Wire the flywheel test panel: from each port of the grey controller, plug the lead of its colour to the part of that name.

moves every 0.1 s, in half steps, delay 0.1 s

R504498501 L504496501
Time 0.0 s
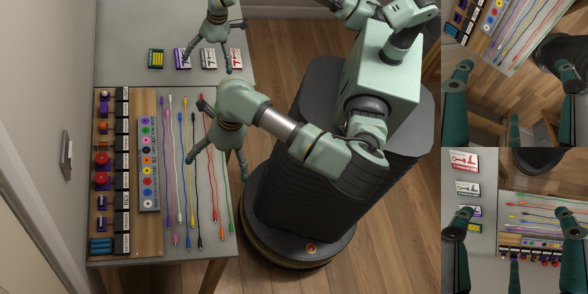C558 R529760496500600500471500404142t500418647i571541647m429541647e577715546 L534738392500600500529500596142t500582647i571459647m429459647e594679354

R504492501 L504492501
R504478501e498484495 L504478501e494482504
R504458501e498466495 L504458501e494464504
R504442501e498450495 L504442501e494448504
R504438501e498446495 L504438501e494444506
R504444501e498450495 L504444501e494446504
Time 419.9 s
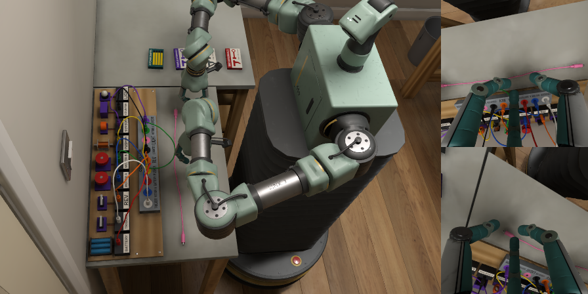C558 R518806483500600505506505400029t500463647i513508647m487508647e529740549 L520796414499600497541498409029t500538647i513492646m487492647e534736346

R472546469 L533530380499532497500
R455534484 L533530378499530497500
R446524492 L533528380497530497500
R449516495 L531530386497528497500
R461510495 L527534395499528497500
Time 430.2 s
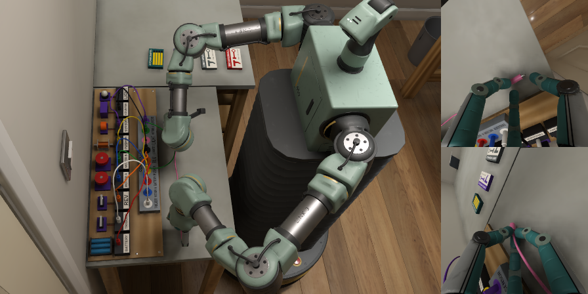C558 R505817478497563578503578438002t500488647i505505646m494505646e513739489 L515815372501600496507496400029t500538647i513492646m487492647e556738320

R501472490477500500500
R501466485466500499500e492462554
R501466484458500498500e494464568
R503470484454500497500e498472580 L502496505
R505476487454500497500e504494586 L502496507
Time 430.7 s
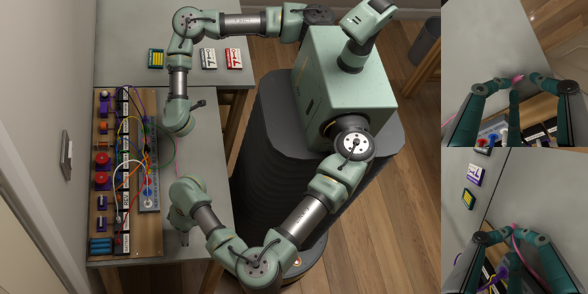C558 R505811474497580560504560420001t500488647i504505646m495505646e512732501 L515815372501600496507496400029t500538647i513492646m487492647e556738320

R502480488454500499500 L502496511499502502500
R501482490454500499500 L502498513
R503484491452500498500 L502498513
R503484491453500496500 L502498513
R501486490454500497500 L501496511
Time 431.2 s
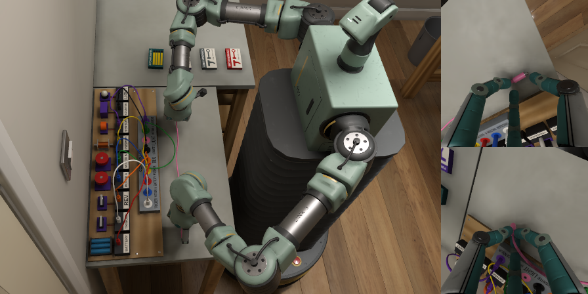C558 R505808470498596528505528404001t500488647i504505646m495505646e515735521 L515815375500600496506496400029t500538647i513492646m487492647e554738321

R501486490456500498500 L501496509
R503488491463500498500
R502490494473500499500
R503492497481500500500
L502498501
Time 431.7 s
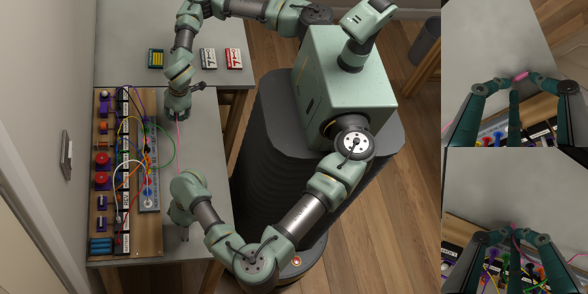C558 R505806467499600502505502400001t500488647i504505646m495505646e521740534 L515815376500600495506495400029t500538647i513492646m487492647e554738322

hold
hold
hold
L502504501500498500500
L502512501500496500500
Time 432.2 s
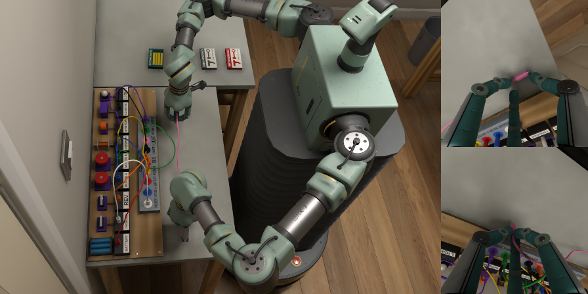C558 R505806467499600500505500400001t500488647i504505646m495505646e522740535 L515815376500600496507496400029t500538647i513492646m487492647e554738322

L500520500500494500500
L500522500
L502520501
L502514501
R502498501 L502508501
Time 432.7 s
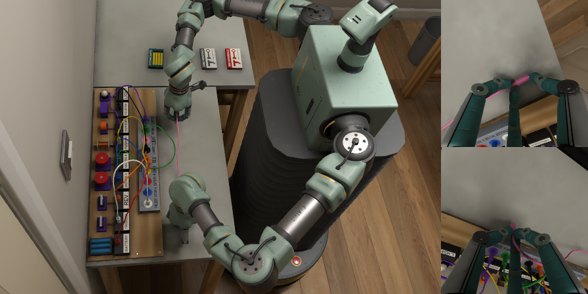C558 R505806467499600500505500400001t500488647i504505646m495505646e522740535 L515820376500600496509496400029t500538647i513492646m487492647e554741323

L502506501
hold
hold
hold
hold
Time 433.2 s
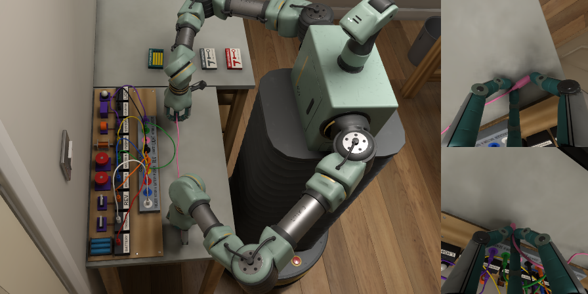C558 R505806467499600500505500400001t500488647i504505646m495505646e522740535 L515821375500600495509495401030t500539647i513492646m487492647e554742323

L503500499
L503500497
hold
hold
hold
